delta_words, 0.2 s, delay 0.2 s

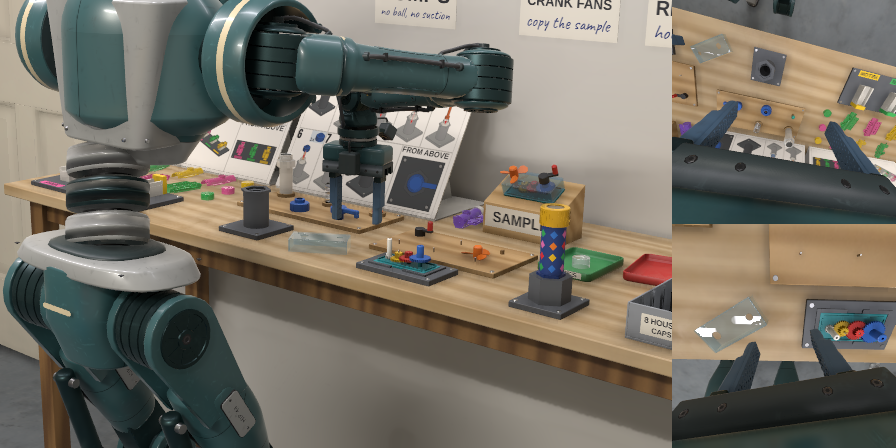R 42 483 1851, 0 100 0, 91 0 -42, 64. L -176 257 2068, 0 100 0, -77 0 64, 110. Base. Camera 562, 0 26 97, 100 -1 0

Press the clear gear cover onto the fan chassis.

R left 28 away 23 cw 32 L right 0
